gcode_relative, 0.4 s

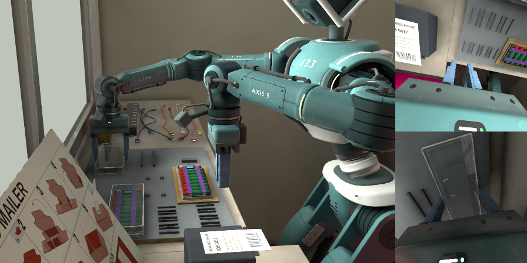R 630 -159 41, 0 0 -100, 100 0 0, 77. L 370 292 133, 0 0 -100, 0 -100 0, 24. Base. Camera 517 1170 485, -10 -96 -27, -99 11 0

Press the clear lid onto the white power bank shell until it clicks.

T1 G91 G1 X-17.5 Y15.7 Z34.7 A0.0 B0.0 C0.0 S67.9
